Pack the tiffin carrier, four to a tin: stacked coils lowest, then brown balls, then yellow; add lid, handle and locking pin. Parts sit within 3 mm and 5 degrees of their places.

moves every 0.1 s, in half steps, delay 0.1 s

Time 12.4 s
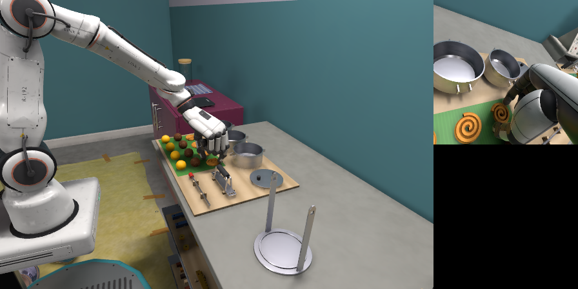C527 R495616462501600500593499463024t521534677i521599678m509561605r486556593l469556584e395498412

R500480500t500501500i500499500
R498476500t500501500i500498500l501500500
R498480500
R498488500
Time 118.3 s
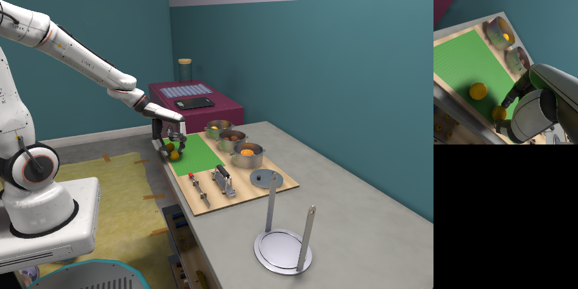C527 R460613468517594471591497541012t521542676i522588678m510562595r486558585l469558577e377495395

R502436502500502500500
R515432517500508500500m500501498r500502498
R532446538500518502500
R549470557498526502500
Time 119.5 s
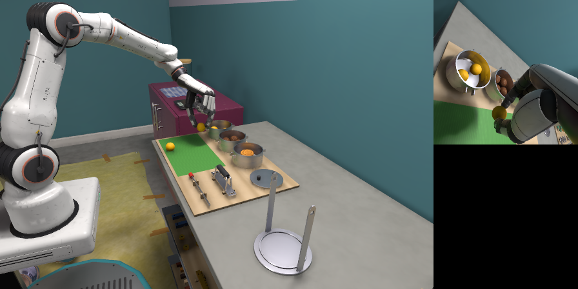C527 R486598499499594466600498491013t521542676i522588678m510563592r486560581l469559574e401507434

R551504557500526498500
R545504549500524498500
R536504538500520498500
R524504528500512498500
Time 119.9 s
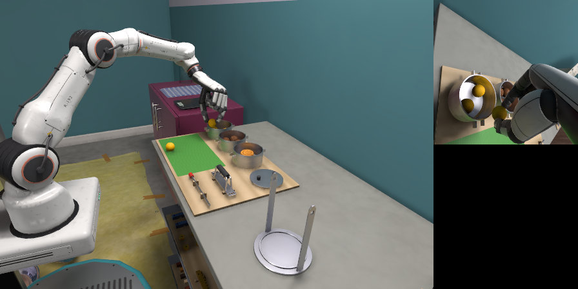C527 R496598512492594466596498471013t521542676i522588678m510563592r486560581l469559574e413524452

R513500513500506498500
hold
hold
hold
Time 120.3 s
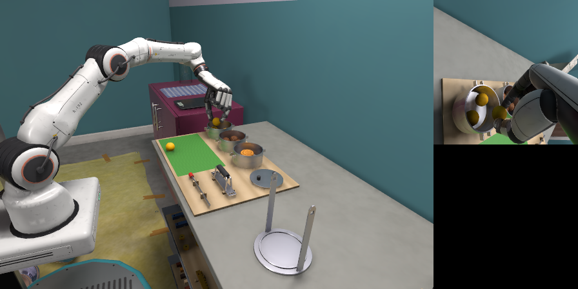C527 R500599516490594467593497464013t521542676i522588678m510563592r486560581l469559574e417533458

R502516498
R504532498502498500500
R504542496
R500538498
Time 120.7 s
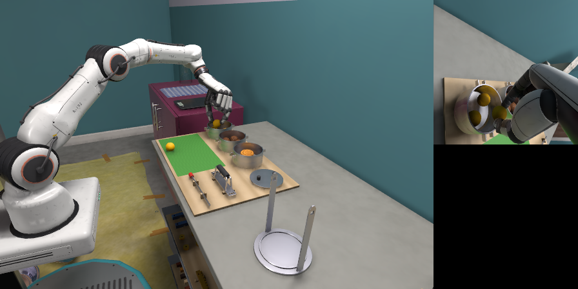C527 R500602516490594467594497465013t521542676i522588678m510563592r486560581l469559574e417533458

R498536498
R498526500t501504499i500497499
R498512500500500500500t500501500i500499500
Rt500499500i500501500
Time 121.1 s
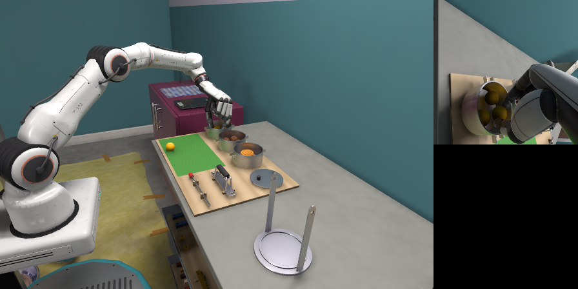C527 R500610515491594467594497465013t521542676i522588678m510563592r486560581l469559574e418533458

R500500498
hold
Rt500501500i500501500m500500503r500499503l501498503
Ri500502500m499501506l501497504
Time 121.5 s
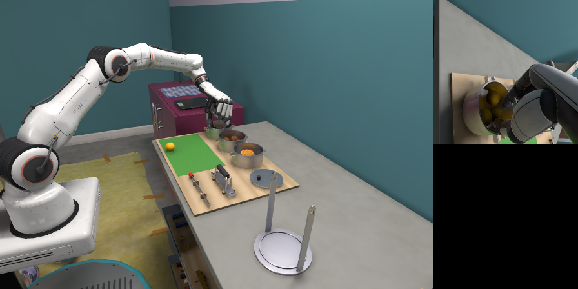C527 R500610515490594467594497465014t521541676i522589678m510563592r486560581l469559574e418534458

R498496500i499502500m499500506r500498509l500499503
R498482500m499501506l501497504
R498462498t500496500i499504500m500500503r500499506l501498504
R496440496502500500500t500492500i500507500m500500503r500500503l501498504
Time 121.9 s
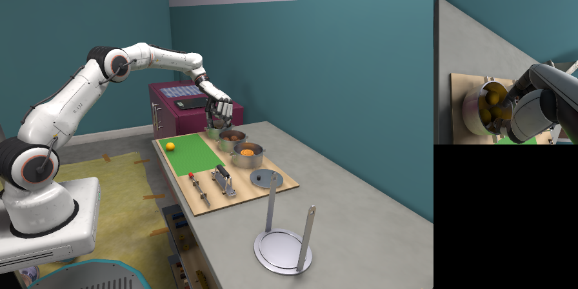C527 R500608516491594467594497465014t522542676i522592678m509563598r486558590l469556578e418533458

R491428491504500498500m500500503r500500503
R475450480508500496500m500500503l500500502
R460484471514500495500m500500503l500501502
R452500465518500493500m500499502
